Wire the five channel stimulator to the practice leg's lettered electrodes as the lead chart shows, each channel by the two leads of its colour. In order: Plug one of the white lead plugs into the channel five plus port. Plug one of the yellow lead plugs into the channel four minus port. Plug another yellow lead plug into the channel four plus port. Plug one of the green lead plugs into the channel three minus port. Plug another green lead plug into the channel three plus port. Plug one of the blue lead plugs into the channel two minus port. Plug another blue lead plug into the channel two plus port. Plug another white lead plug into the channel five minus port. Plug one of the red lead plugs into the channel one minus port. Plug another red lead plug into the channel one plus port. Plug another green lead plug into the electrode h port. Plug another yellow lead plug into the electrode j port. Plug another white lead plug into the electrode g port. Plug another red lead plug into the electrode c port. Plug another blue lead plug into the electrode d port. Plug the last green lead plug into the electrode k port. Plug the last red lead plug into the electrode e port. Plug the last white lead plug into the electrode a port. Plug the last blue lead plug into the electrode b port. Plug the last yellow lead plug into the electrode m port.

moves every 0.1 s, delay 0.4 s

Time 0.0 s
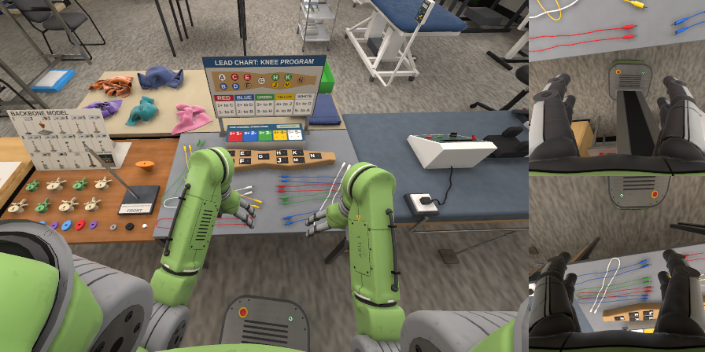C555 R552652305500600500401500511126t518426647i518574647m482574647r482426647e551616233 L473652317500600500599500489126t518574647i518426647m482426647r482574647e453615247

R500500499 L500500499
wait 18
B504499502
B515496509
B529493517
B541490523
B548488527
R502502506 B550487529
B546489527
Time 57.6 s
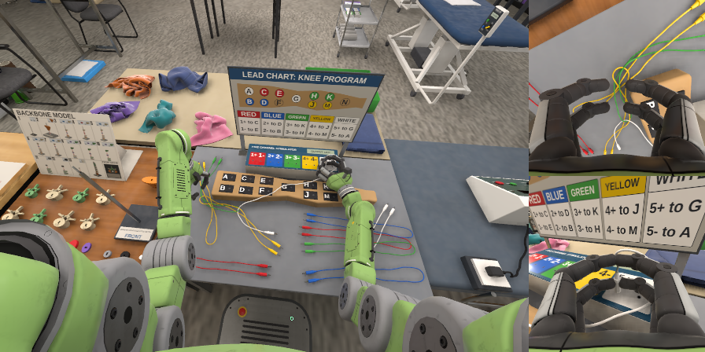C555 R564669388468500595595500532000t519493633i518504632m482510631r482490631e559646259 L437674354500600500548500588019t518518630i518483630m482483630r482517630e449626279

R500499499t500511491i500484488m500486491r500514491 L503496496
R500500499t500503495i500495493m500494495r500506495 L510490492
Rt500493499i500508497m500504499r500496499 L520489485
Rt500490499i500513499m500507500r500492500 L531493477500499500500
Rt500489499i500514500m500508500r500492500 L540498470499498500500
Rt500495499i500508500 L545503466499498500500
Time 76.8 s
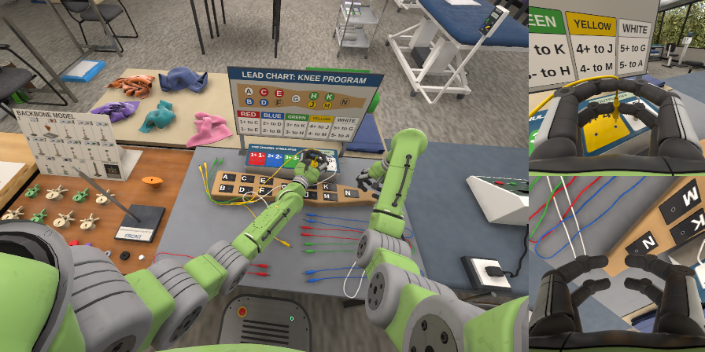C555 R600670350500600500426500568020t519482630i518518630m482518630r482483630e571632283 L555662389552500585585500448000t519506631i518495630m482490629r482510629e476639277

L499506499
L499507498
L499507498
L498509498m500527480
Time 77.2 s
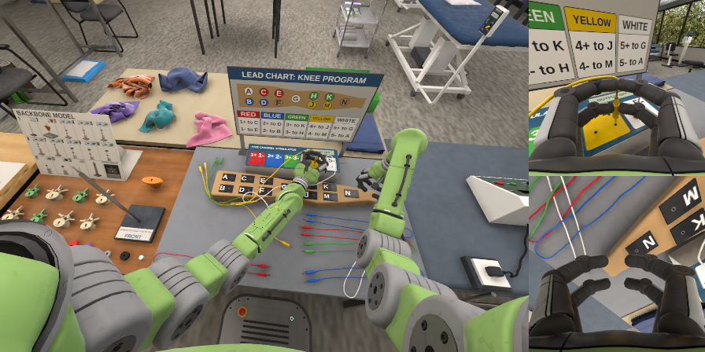C555 R600670350500600500426500568020t519482630i518518630m482518630r482483630e571632283 L555664389552500585585500448000t519506631i518495630m482490629r482510629e477639278

L498511497
L498511497i500527477
L498512497
L497513497
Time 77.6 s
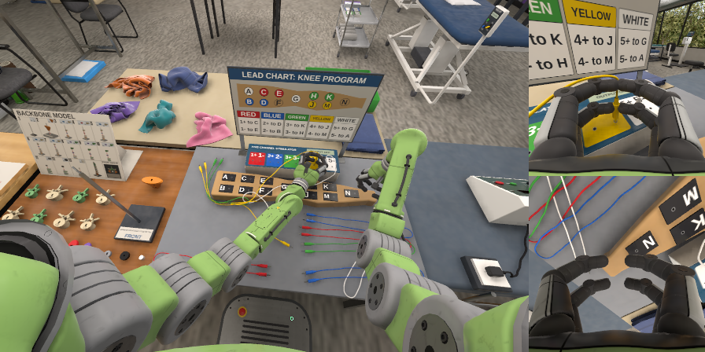C555 R600670350500600500426500568020t519482630i518518630m482518630r482483630e571632283 L555667389552500585585500448000t519506631i518495630m482490629r482510629e478638279

L497515496
hold
L498510497
L498505498
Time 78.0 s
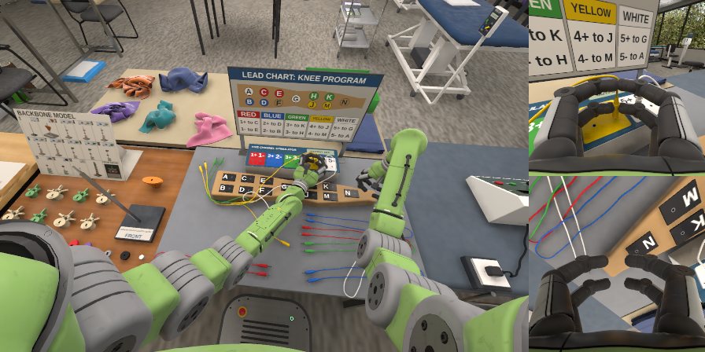C555 R600670351500600500426500568020t519482630i518518630m482518630r482483630e571632284 L555668390552499585585500448000t519506631i518495630m482490629r482510629e479638281

L499501499
L500498499r500473479
L500497499
hold
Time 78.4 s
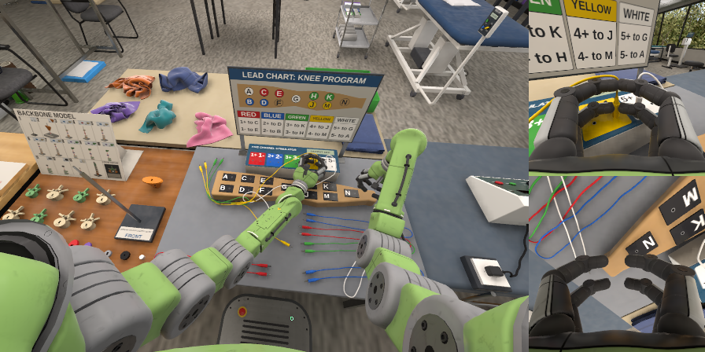C555 R600670351500600500426500568020t519482630i518518630m482518630r482483630e571632284 L555669390552499585585500448000t519506631i518495630m482490630r482510629e479638281

hold
hold
hold
L500498499i500527478m500526480r500474480
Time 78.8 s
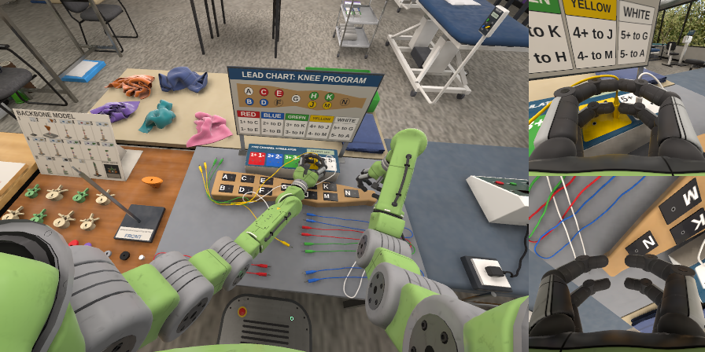C555 R600670350500600500426500568020t519482630i518518630m482518630r482483630e571632283 L555669389552501585585500448000t519506631i518495630m482490630r482510629e478638280

L500500498t500488489i500519485m500520486r500480486
Lt500501497i500502496m500505496r500495496
Lt500510501i500489501m500494501r500507501
Lt500511500i500486501m500493501r500509501
Lt500510501i500485502m500492501r500509502
L497499497t500503500i500494501m500495501r500504501
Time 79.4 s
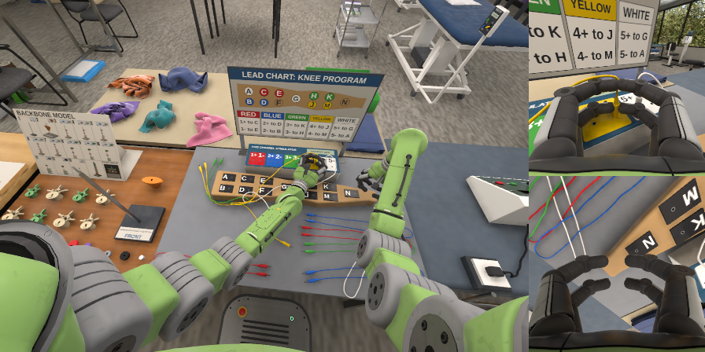C555 R600670350500600500426500568020t519482630i518518630m482518630r482483630e571632283 L555669389552500585585500448000t519507631i518496630m482490630r482509629e478638280

L494498493m500499500
L491496487
L488493481
L485492475
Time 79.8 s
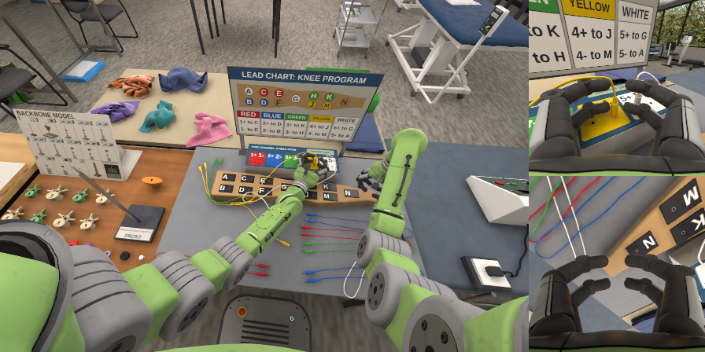C555 R600670350500600500426500568020t519482630i518518630m482518630r482483630e571632283 L555669389552500585585500448021t519518631i518482630m482482631r482518631e478638280

L482491471
L481490468i500501500
L480487469
L475484482501499500500
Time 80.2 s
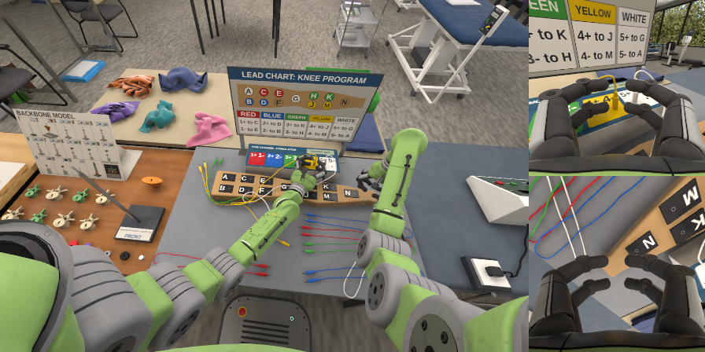C555 R600670350500600500426500568020t519482630i518518630m482518630r482483630e571632283 L551668383552501585585500448020t519518631i518482631m482482631r482518631e474641274

L469481496501498502500
L459483505502498510500
L449488507503499519500
L443493508503501527500
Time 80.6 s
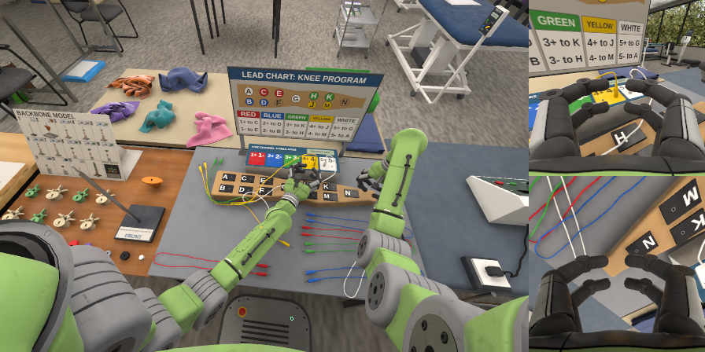C555 R600670350500600500426500568020t519482630i518518630m482518630r482483630e571632283 L543663371552501585585500448019t519518631i518483631m482482631r482518631e464644261

L442495507502502532500
L444497506501504534500
L446499505499505534500
L447500505497507534500e499482501
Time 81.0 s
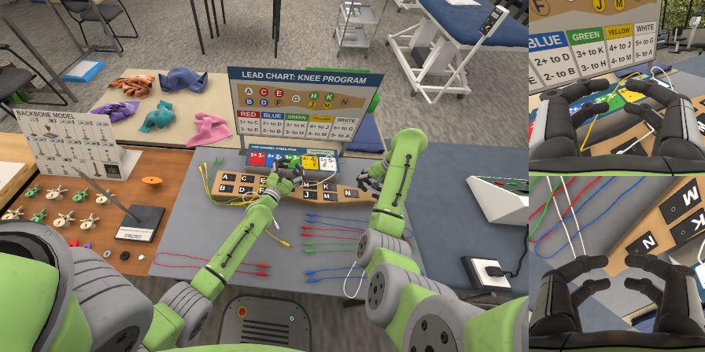C555 R600670350500600500426500568020t519482630i518518630m482518630r482483630e571632283 L525658373550509586584518449019t519518631i518483631m482482631r482518631e456639254

Re500499500 L448501505495509534500e500483506
L448501504494511533500
L449503502493512532500
L450502501491515530500
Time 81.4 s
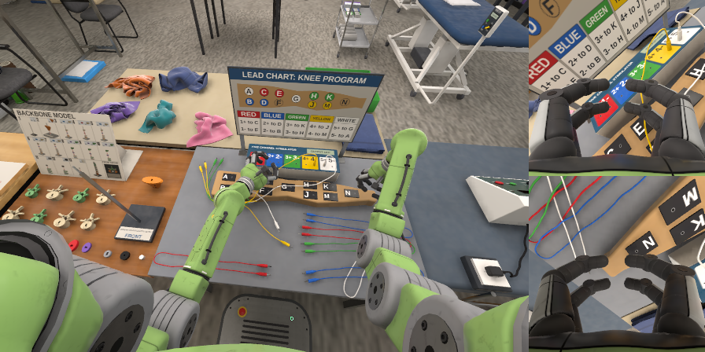C555 R600670351500600500426500568020t519482630i518518630m482518630r482483630e571632283 L502658375546532583562555444019t519518631i518483631m482482631r482518631e454628250

L451503501490517529500
L452502501489519528500
L453503500488521526500e493493538
L454503500487522524500
